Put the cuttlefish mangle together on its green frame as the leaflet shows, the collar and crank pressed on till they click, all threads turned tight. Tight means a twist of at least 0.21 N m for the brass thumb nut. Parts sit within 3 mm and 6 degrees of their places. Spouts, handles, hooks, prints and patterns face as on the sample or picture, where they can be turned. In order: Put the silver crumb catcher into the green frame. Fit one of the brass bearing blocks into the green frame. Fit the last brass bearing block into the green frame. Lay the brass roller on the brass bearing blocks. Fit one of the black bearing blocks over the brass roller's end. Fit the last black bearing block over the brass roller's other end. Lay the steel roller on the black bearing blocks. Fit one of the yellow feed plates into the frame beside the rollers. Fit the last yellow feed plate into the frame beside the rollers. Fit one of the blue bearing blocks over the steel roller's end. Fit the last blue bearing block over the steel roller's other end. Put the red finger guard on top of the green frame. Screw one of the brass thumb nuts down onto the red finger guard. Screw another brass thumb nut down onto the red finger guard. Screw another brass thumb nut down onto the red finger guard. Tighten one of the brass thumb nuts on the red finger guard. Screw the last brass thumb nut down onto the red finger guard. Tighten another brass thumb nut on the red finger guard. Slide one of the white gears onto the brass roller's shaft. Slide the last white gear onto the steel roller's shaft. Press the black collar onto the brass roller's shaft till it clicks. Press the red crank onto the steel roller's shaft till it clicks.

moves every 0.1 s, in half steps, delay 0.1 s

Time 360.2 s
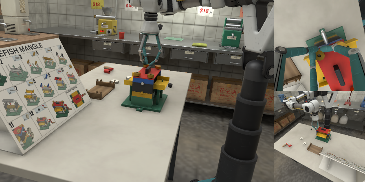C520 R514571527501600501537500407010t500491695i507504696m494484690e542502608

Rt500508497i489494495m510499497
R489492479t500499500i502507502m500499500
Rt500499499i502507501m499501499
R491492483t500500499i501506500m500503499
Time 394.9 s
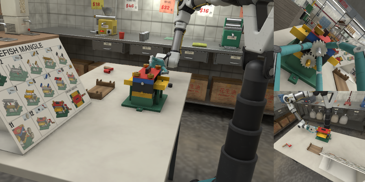C520 R520580529475500403405482525034t500474699i521511699m482510699e574500628

Rt501520494i479482491m517487494
Re514514502
Re519514504
hold
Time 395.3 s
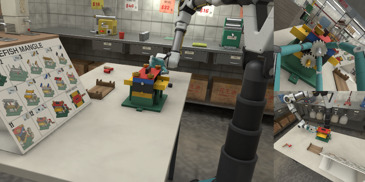C520 R520581529475500403405482525034t500474699i521511699m482510699e576501629

Re519516504
R501496496500500500500e523516505
Rt501520494m516488494e528522505
Re531522504
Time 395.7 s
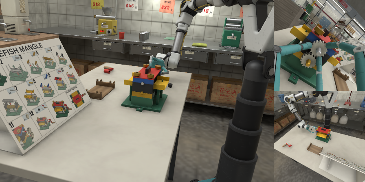C520 R520580529475500403405483525034t500474699i521511699m482510699e579503630

Re533526503
Re538532503
Re544534503
Re548538501
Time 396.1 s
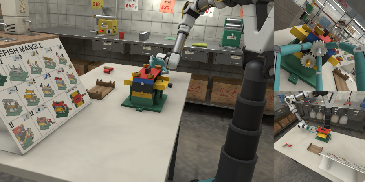C520 R520580529475500403405483525034t500474699i521511699m482510699e585508631

Re548542498
Re554548495
Re555548494
Rt501520494i480482491m515488494e553550489
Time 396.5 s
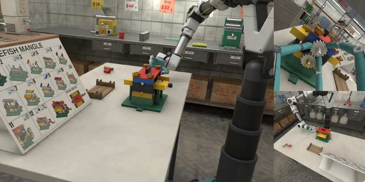C520 R520580529475500403405483525034t500474699i521511699m482510699e595515630

Re553552487
Re552554482
Re550556478
Rt501516496i484485494m512491496e546552477
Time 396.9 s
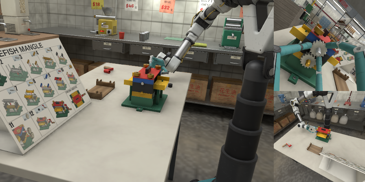C520 R520580529474500403405483525034t500474699i520511698m481509699e604524628

Rt500506499i494494498m505497499
R503498497t500499500i501500500m499500500
Rt500499500i501500500m499500500
Rt500498500i501500500m499500500
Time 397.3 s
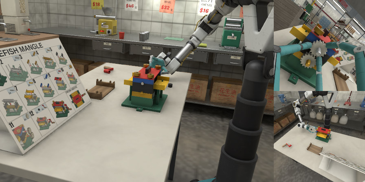C520 R520580529474500403405483525037t500472699i522512699m480510699e608528626

Rt500498500i502501500m498501500
R501498499t500496500i505503500m495503500
R503498506t500496500i505503500m492505500
R506498517t500498500m494504500
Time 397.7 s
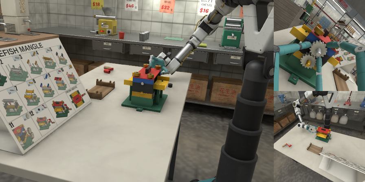C520 R520580529475500403405483525046t500468699i525514699m476512699e608528626

R513498539i502502500
R519498556503500500500m500501500e515478511
R526498563517492505500
R532496557539482511500e497424530
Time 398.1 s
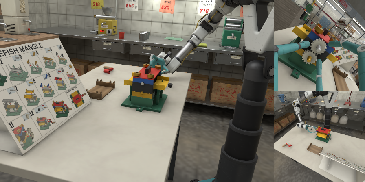C520 R522580537475501403405482525052t500467699i528516699m472516699e610523628

R533494544560470518500e496412531
R537494531573464521500e500412527
R538494524577460523500e516446515
R539496520577462523500e526476505
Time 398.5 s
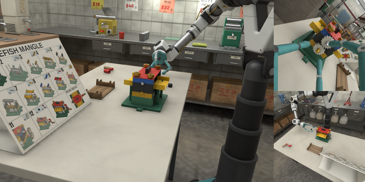C520 R529582545490535407405467498052t500467699i528516699m472516699e611508633

R538498521577462523500e528498499
R540502521580462522500e515502498
R540502521584460524500e499494501
R542504520584460524500e479490502
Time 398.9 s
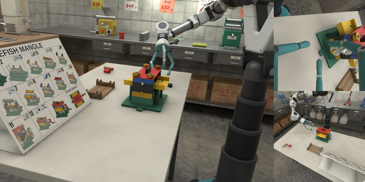C520 R537585550501574433416464460052t500467699i528516699m472516699e616507633

R543506518584460524500e459480506
R543510518584460524500e437476507
R537514516573464521500e442508498
R527520512559472516500e467564486
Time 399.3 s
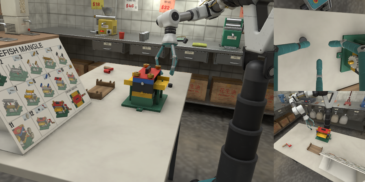C520 R545588557499598478434483426052t500467699i528516699m472516699e607504634

R523526508546480512500e489598474
R517528505533486509500e502590472
R511528500520492505500e509564478
R506522497509496503500e515536487
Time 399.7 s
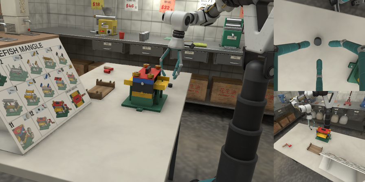C520 R548593561492600504445499417052t500467699i528516699m472516699e605519630

R503512497
hold
hold
hold
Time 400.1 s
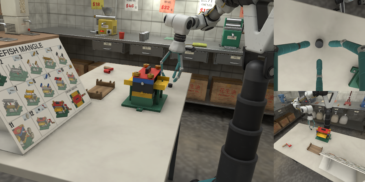C520 R549595561491599506446501416052t500467699i528516699m472516699e606521629

hold
hold
R501500496
hold
hold
R500498497
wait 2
R501506499t500504500i497498500m504498500e514508497
R501516501t500509500e525520491
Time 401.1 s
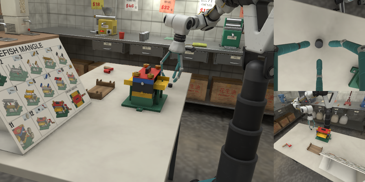C520 R549595560491599506446500416052t500467699i528516699m472516699e606522629

R501528501t500504500i497498500m504498500e538538483
R501536501t500504501i497498501m504498501e544548476
R501534499i497498501e540546474
R501526499i496498500m503498500e535536477
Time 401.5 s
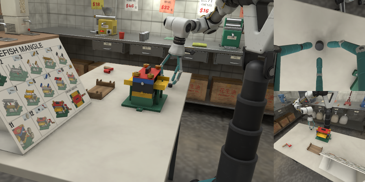C520 R549601561491599506446500416040t500474700i524514700m477513700e612530625

R501516499t500504499i495497499m506497499
R500506497500500500500t500501500i498499500m501500500
hold
hold
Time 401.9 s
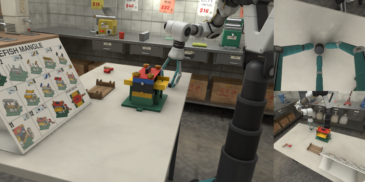C520 R549604561491599506446501416032t500477700i520511699m481511700e614532623

Rt500499500m499500500
Rt500504500i497499500m503498500
R501500499t500506500i495498500m505497500
R501502499t500506500i495497500m505497500
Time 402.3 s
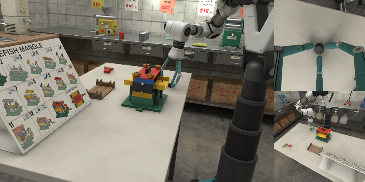C520 R549604561491599506446501416028t500480700i518511700m483510700e614532623

Rt500506500i496497500m505497500
Rt500506500i496497500m505497500
Rt500502499i499499499m501499499
Rt500507497i490494496m510494496
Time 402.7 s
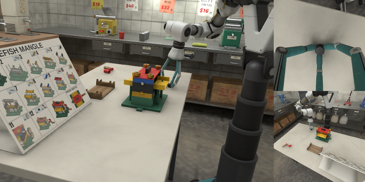C520 R549604561491599506446500416021t500484700i515509700m486509700e614532623

Rt500515494i481489492m519489492
R500496497t500520493i475485489m525485489
R500488497499500499500
R496476496493504496500t500517493i475486489
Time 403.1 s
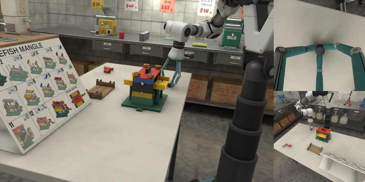C520 R549604561492599506446500416017t500487699i514508699m487508699e614532623

R484468491473516491500m524486489
R471466487450532484500t500517494
R460472485431542477500
R454478485421548473500
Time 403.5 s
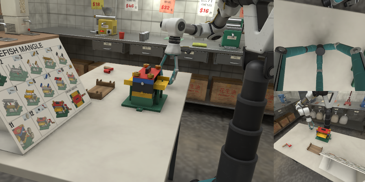C520 R545598558500598481433486427017t500487698i514509699m487508699e619536620

R453486481418550473500
R454490479417550472500
R458494478417550472500
R459496476417550472500
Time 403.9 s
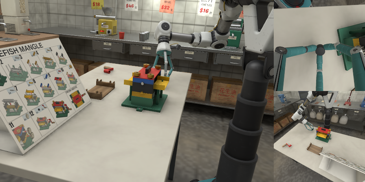C520 R537595551503575434411472464017t500487698i514509699m487508699e623549610

R461498475418552473500
R462498470418552473500e515578405
R465500467418550473500t500516495i474486489m525487489e514576393
R467500464423546475500e513570392
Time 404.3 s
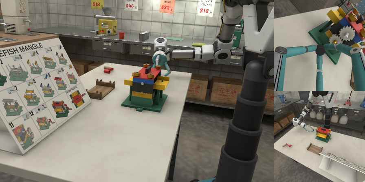C520 R528592545487534407402481507017t500487698i514509699m487508699e626562594

R475500466444534481500e508548415
R482498470468520490500
R491496481487510496500
R497498489
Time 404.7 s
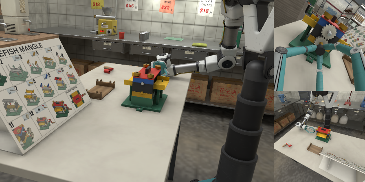C520 R524590539474510404404495526017t500487698i514509699m487508699e628569582

hold
hold
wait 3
R501498501
Ri473487489m526487489
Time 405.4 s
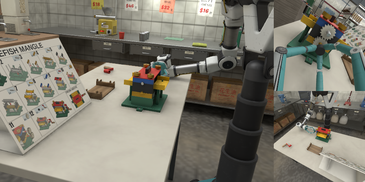C520 R524591539473510404404495527017t500487698i514509699m487508699e628569581

hold
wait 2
R501498493
R501500487500504500500
R502500480499506501500
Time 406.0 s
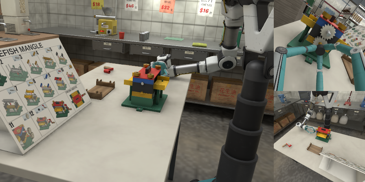C520 R524591539473510404404495527017t500487698i514509699m487508699e628569581

R502500477499506501500
R500500476497504500500
R499502477
R499502477
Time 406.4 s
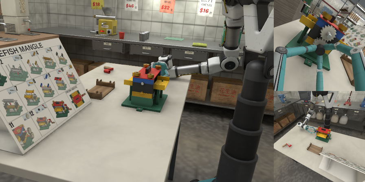C520 R523590536469509405405494530017t500487698i514509699m487508699e630570578

R499504477
R498504479
R498504479499500499500
Rt500515495m526488488
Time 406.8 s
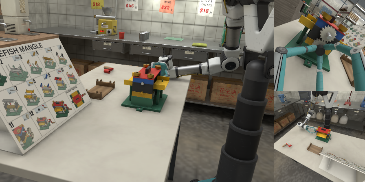C520 R523590536469510405405494531017t500487698i514509699m487508699e630570578

hold
R499502486
R501502490
R503502500
